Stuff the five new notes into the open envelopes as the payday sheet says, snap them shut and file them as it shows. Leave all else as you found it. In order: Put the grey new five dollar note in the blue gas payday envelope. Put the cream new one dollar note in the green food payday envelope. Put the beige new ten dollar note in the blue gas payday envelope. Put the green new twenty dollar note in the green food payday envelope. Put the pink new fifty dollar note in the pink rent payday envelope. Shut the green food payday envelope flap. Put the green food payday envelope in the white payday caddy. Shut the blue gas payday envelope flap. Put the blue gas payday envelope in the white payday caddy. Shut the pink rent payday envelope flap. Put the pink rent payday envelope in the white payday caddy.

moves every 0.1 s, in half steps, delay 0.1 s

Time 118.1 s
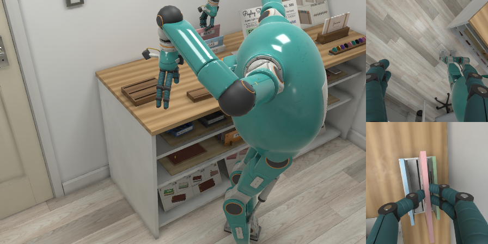C537 R536730774478597508450481585003t500489644i512509645m488510645e605651725 L494668513500600499528501596126t500575645i512426647m488426647e537639461

R504526499e497510503
R500508500
hold
R501504497
hold
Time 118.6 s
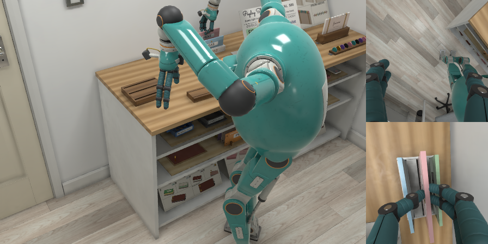C537 R536734774478597509450481585003t500489644i512509645m488510645e604653725 L494668512500600499528501596126t500575645i512426647m488426647e537639461

R502500499
R503504497
R503506495502500499500
R503508497
R502510499
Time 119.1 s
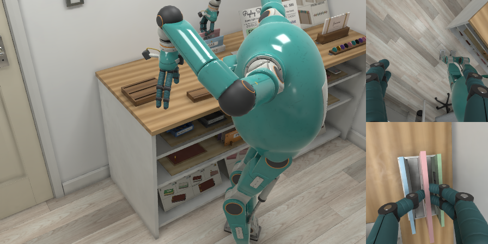C537 R536735774478597510450480584003t500489644i512509645m488510645e605653725 L494668512500600499528501596126t500575645i512426647m488426647e537639461

R499512498
R499512498
R500500500
hold
R498500501
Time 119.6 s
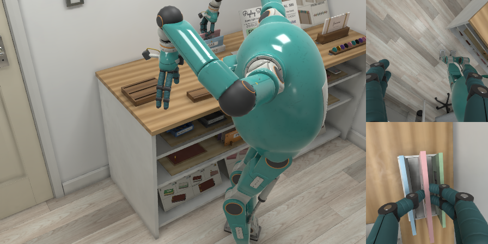C537 R537736774478597510450480584003t500489644i512509645m488510645e605653725 L494668512500600499528501596126t500575645i512426647m488426647e537639461

hold
hold
hold
hold
R500498500
R498496501
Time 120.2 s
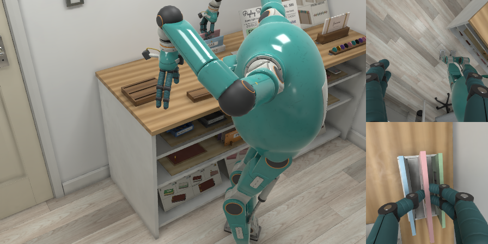C537 R536736774478597510450480584003t500489644i512509645m488510645e605653725 L494668512500600499528501596126t500575645i512426647m488426647e537639461

R498498501
R498504501
R500510500
R501510502
R501510502
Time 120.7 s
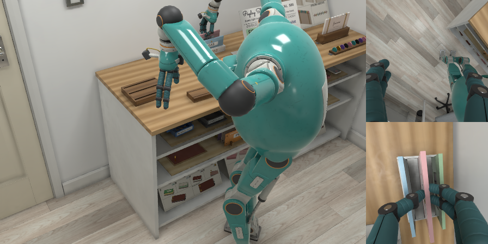C537 R536737774478597509450481584003t500489644i512509645m488510645e604654726 L494668512500600499528501596126t500575645i512426647m488426647e537639461

R500510500
R500510500
R500510500
R500510500
R500510500
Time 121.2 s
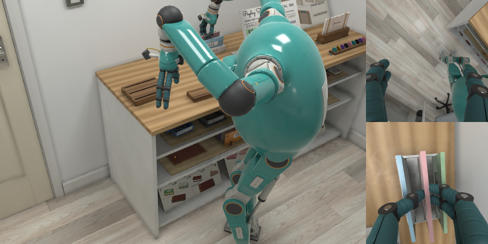C537 R536740774478597510450480584003t500489644i512509645m488510645e604655726 L494668512500600499528501596126t500575645i512426647m488426647e537639461

R500510500
R500510500
R500510500
R500510500
hold
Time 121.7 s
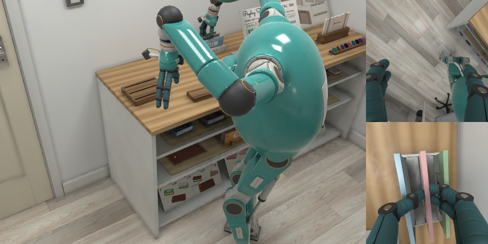C537 R536743774478597510450481584003t500489644i512509645m488510645e603656726 L494668512500600499528501596126t500575645i512426647m488426647e537639461

R500500500
hold
R500500500
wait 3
Rt500515493i500488495m500490496
Rt500507497i500495498m500495498
Rt500499500i500501500m500501500
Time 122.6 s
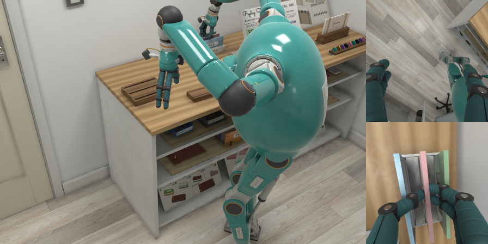C537 R536743774478597510450480584003t500489644i512509645m488510645e603656726 L494668512500600499528501596126t500575645i512426647m488426647e537639461

Rt500498500i500502500m500502500
R500500500
R500478500
R500448500t500499500i500501500m500501500
R498420501t500489501i500511501m500511501
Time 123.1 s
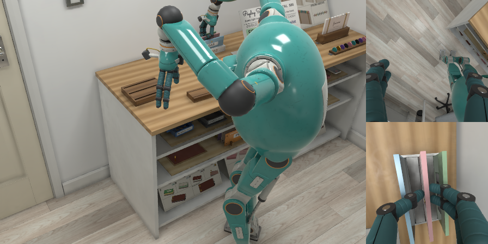C537 R536740774478597510450480584007t500487644i512511645m488512645e604656726 L494668513500600499528501596126t500575645i512426647m488426647e537639461

R500406500t500485501i500515501m500515501
R500398500i500514501m500514501
R500396500i500509501
R498408501500500500500m500504501
R498428501
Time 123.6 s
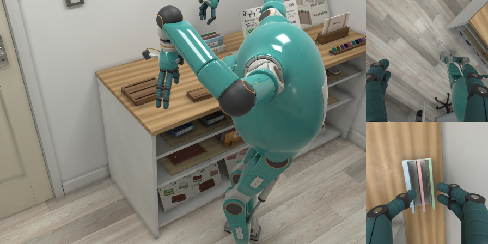C537 R536713774478597510450480584037t500472645i512526646m488526646e608647724 L494668512500600499528501596126t500575645i512426647m488426647e537639461

R500456500t500499500
Ri500501500
R499498503
hold
R500500500
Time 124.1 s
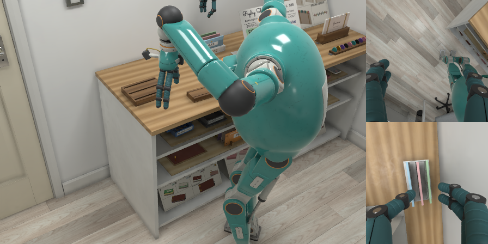C537 R536705774478597510450480584039t500471645i512528647m488528647e609645723 L494668512500600499528501596126t500575645i512426647m488426647e537639461

hold
hold
hold
hold
hold
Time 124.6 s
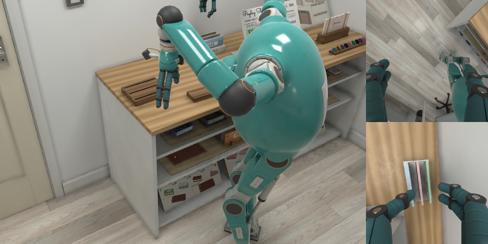C537 R536705774478597510450480584039t500471645i512528647m488528647e609645723 L494668512500600499528501596126t500575645i512426647m488426647e537639461

hold
hold
hold
hold
hold
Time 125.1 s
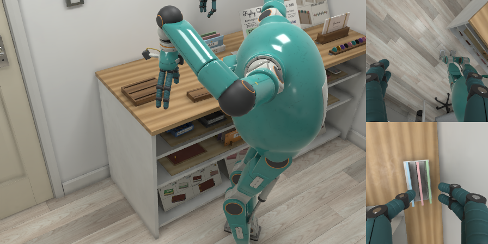C537 R536705774478597510450480584039t500471645i512528647m488528647e609645723 L494668512500600499528501596126t500575645i512426647m488426647e537639461

done
